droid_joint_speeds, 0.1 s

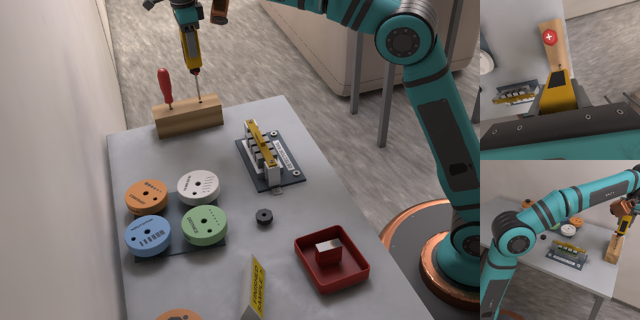R joints 57 20 61 0 98 142, 494 -660 1079, -1 0 -100, -33 -95 0, 42. Camera 1033 424 1672, -40 -66 -63, -81 57 -9

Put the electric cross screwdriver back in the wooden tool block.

[0.01, -0.04, 0.28, 0.00, -0.24, -0.01, 0.71]
